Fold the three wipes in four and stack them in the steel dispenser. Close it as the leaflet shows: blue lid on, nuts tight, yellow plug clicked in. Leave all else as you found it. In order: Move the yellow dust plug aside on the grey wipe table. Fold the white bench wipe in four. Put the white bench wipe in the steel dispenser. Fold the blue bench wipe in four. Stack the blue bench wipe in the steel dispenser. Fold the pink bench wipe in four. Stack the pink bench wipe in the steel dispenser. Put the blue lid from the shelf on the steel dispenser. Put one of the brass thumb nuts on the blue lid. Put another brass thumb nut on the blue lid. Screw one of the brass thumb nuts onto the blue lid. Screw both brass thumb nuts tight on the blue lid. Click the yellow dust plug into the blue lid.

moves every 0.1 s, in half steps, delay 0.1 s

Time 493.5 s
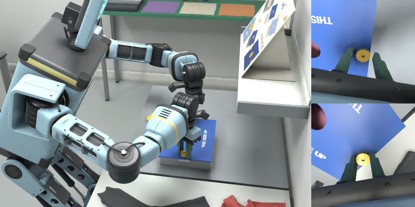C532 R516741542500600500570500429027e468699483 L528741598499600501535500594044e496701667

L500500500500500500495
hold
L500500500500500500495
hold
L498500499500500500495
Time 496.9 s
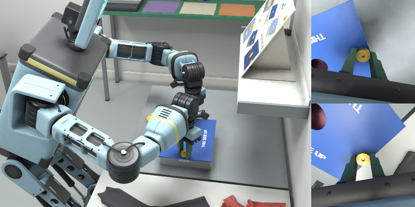C532 R516741542500600500570500429027e468699483 L528741598500600500569500572029e497699668

hold
hold
hold
L500500500500500500516
hold
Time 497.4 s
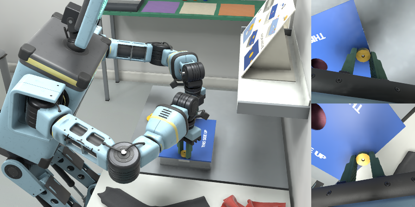C532 R516741542500600500570500429027e468699483 L528741598500600500568500574043e497699668

hold
hold
hold
L500500500500478500500
L500500500500436500500
L500500500500430500500
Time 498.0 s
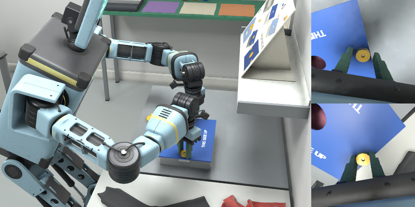C532 R516741542500600500570500429027e468699483 L528741598500600500557500582045e497700668

L500500500500464500500
hold
hold
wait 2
L500500500500500500460
L500500500500500500460
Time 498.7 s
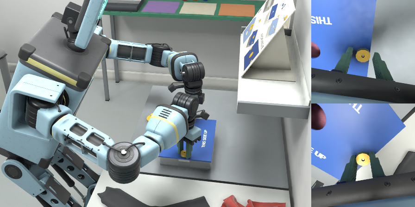C532 R516741542500600500570500429027e468699483 L528741598500600500535500594045e496701667

L500500500500500500460
L500500500500500500469
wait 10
L500500500500504500500
L500500500500512500500
L500500500500520500500
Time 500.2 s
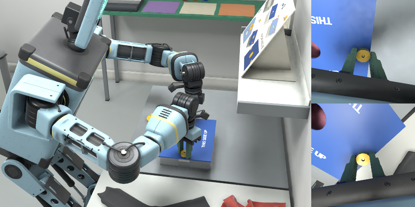C532 R516741542500600500570500429027e468699483 L528741598500600500536500593028e496701667

L500500500500522500500
L500500500500522500500
L500500500500522500500
L500500500500524500500
L500500500500524500500
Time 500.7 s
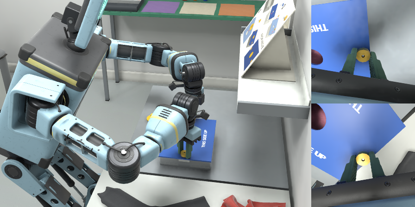C532 R516741542500600500570500429027e468699483 L528741598500600500552500585027e497700668

L500500500500520500500
L500500500500514500500
L500500500500496500500
L500500500500492500500
hold
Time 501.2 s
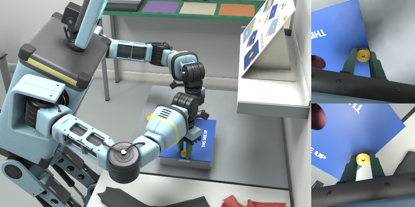C532 R516741542500600500570500429027e468699483 L528741598500600500561500580027e497700668

hold
hold
L500500500500496500518
hold
hold
hold
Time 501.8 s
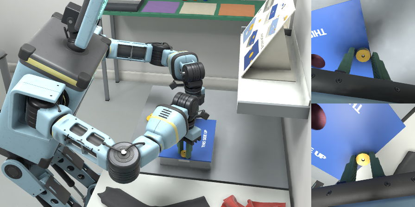C532 R516741542500600500570500429027e468699483 L528741598500600500560500580045e497700668

hold
hold
R500500500500500500490 L500500500500500500460
L500500500500500500460
L500500500500500500464
hold
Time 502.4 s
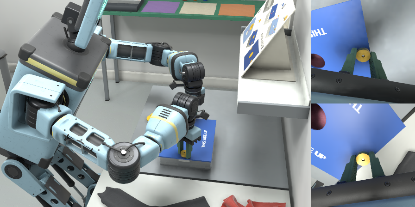C532 R516741542500600500570500429027e468699483 L528741598500600500559500581028e497700668

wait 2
R500500500500502500500
R500500500500506500500
R500500500500508500500
R500500500500510500500
R500500500500510500500
R500500500500510500500
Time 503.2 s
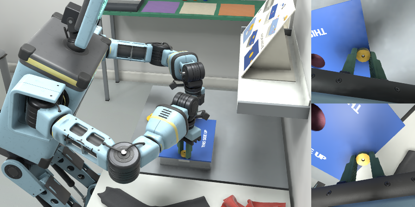C532 R516741542500600500568500427027e468699483 L528741598500600500559500581027e497700668

R500500500500510500500
hold
R500500500500506500500
R500500500500506500500
R500500500500506500500
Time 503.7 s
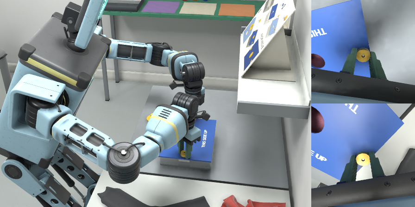C532 R516741542500600500565500424027e468699483 L528741598500600500559500581027e497700668

R500500500500508500500
hold
R500500500500506500500
R500500500500506500500
R500500500500506500500
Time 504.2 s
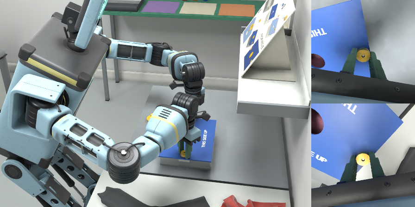C532 R516741542500600500563500422027e468699483 L528741598500600500559500581027e497700668

R500500500500506500500
R500500500500508500500
hold
R500500500500506500500
R500500500500506500500
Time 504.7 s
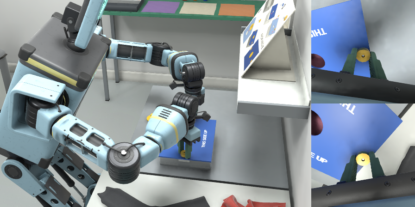C532 R516741542500600500561500421027e468699483 L528741598500600500559500581027e497700668

R500500500500506500500
R500500500500506500500
R500500500500508500500
R500500500500510500500
R500500500500510500500
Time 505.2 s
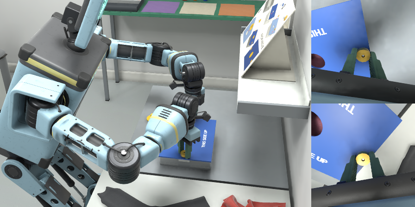C532 R516741542500600500560500420027e468699483 L528741598500600500559500581027e497700668

R500500500500510500500
R500500500500512500500
R500500500500512500500
R500500500500512500500
R500500500500512500500
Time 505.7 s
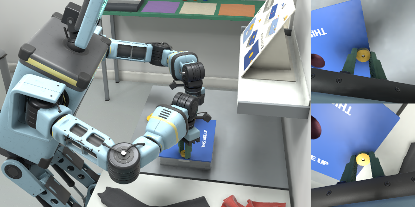C532 R516741542500600500555500416027e468699483 L528741598500600500559500581027e497700668

R500500500500512500500
R500500500500510500500
R500500500500508500500
R500500500500508500500
R500500500500508500500
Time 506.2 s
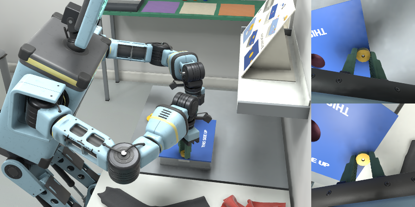C532 R516741542500600500551500414027e468700483 L528741598500600500559500581027e497700668

R500500500500508500500
R500500500500508500500
R500500500500508500500
R500500500500508500500
R500500500500508500500
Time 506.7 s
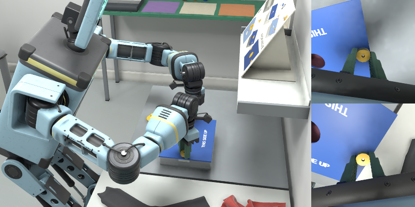C532 R516741542500600500549500413027e468700483 L528741598500600500559500581027e497700668

R500500500500508500500
hold
R500500500500508500500
R500500500500510500500
R500500500500510500500e501488496
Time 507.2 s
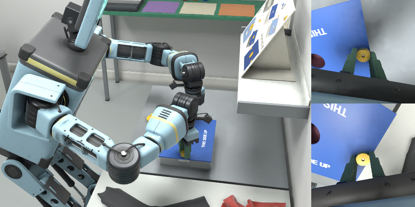C532 R516741542500600500546500411027e468700483 L528741598500600500559500581027e497700668

R500500500500510500500e502482494
R500500500500512500500e501486496
R500500500500512500500
R500500500500510500500
R500500500500510500500
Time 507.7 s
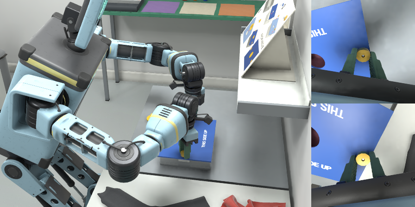C532 R516741542500600500540500408028e468697482 L528741598500600500559500581027e497700668

R500500500500510500500
R500500500500510500500
R500500500500510500500
R500500500500512500500
R500500500500512500500
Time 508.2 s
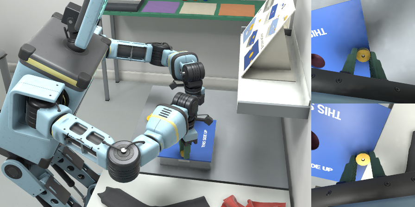C532 R516741542500600500535500406028e468697482 L528741598500600500559500581027e497700668

R500500500500510500500
R500500500500510500500
R500500500500510500500
R500500500500510500500
hold
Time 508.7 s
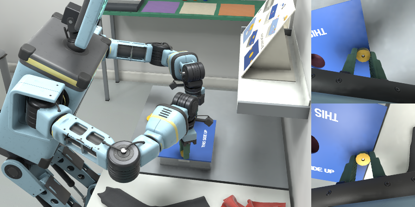C532 R516741542500600500528500404029e468697482 L528741598500600500559500581027e497700668

hold
L500500500500504500500
L500500500500508500500
L500500500500510500500
L500500500500512500500
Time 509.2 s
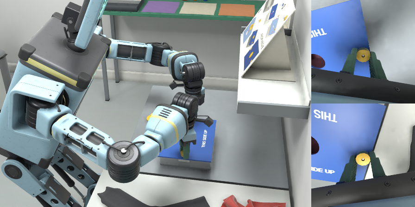C532 R516741542500600500526500404029e468697482 L528741598500600500561500580027e497700668

L500500500500512500500
L500500500500510500500
L500500500500508500500
L500500500500508500500
L500500500500508500500
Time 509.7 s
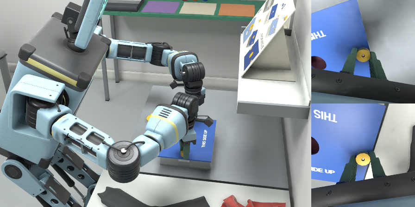C532 R516741542500600500526500403029e468697482 L528741598500600500564500577027e497700668

L500500500500508500500
L500500500500508500500
L500500500500508500500
L500500500500508500500
L500500500500508500500
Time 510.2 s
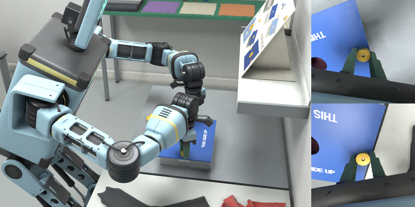C532 R516741542500600500526500403029e468697482 L528741598500600500566500575027e497699668

R500500500500500500500 L500500500500500500500
L500500500500498500500
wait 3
R500500500500500500521 L500500500500498500523
hold
hold
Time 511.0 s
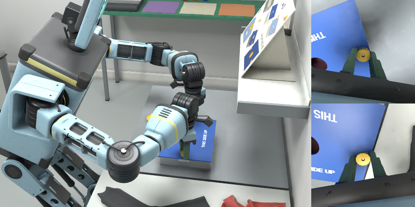C532 R516741542500600500526500403038e468697482 L528741598500600500567500575029e497699668

hold
hold
hold
R500492500 L500492500
R500482500 L500480500e503478503
R498472499 L498468501e507464506
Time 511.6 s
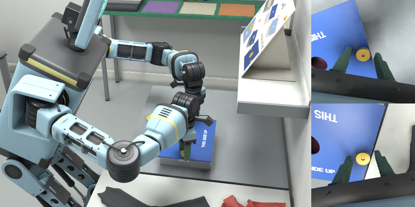C532 R516739542500600500526500403050e468697482 L528739598500600500566500575050e497697668

R496466499e502472494 L496464505e506464508
R495466495e501462490 L492474506e502478509
R494468492e497470489 L489486509e498484514
R489478488e494486486 L479498515e495484524
R486480484 L474500520e493492531
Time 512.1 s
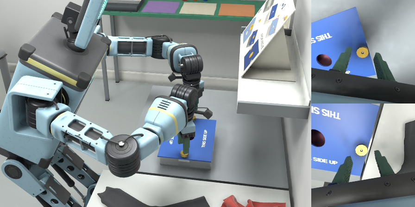C532 R515731541500600500526500403050e468690481 L526733600500600500566500575050e498692670

R481482478 L466502526e490502535
R480484474e481482472 L460502530e489504538
R479486473e480472469 L456502531e486504542
R477486473e477478471 L455502533
R477486471 L455500533
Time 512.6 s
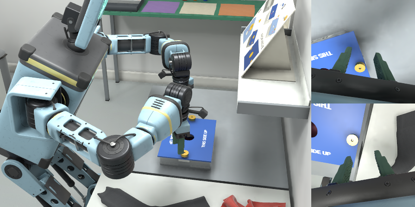C532 R509726533500600500526500403050e463685473 L514734608500600500566500575050e494691682

R477488471 L456502531
R479486473 L458504530
R480486476 L461506528
R480486476 L463508527
R480486476 L464510525
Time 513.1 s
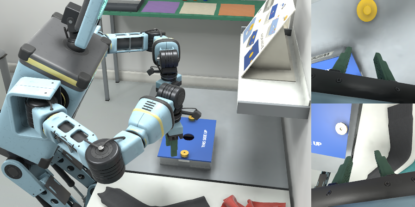C532 R504723527500600500526500403050e458684467 L504735616500600500566500575050e490693690

R478486475 L462516525
R478486475 L464518525
R480486476 L466522524
R482486476 L467524522
R481490478 L469524520
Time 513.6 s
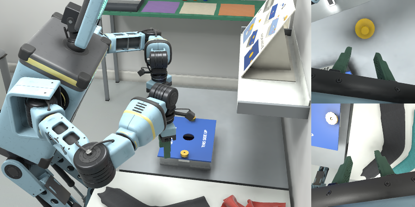C532 R498719520500600500526500403050e451682462 L494739623500600500566500575050e485695698

R481492480 L472526519
R485492481 L477530516
R488494484 L482530514
R491496489 L487524509
R493498494 L493518504
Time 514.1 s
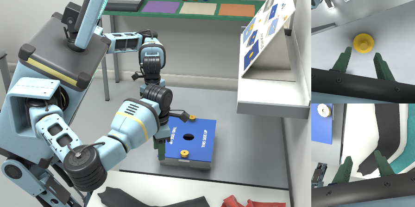C532 R494717515500600500526500403050e445681458 L487747627500600500566500575050e480699704

R497500497 L498510501
hold
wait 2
L500502500
L502504501500500500496
L502508501
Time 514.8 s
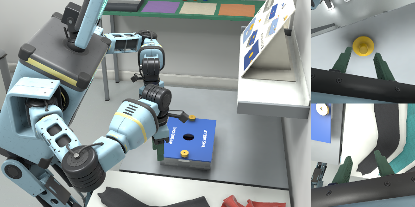C532 R493717514500600500526500403050e445681457 L487749627500600500566500575050e480700704

L502510501500500500497
L502510501
L502510501
L500512500
L500512500
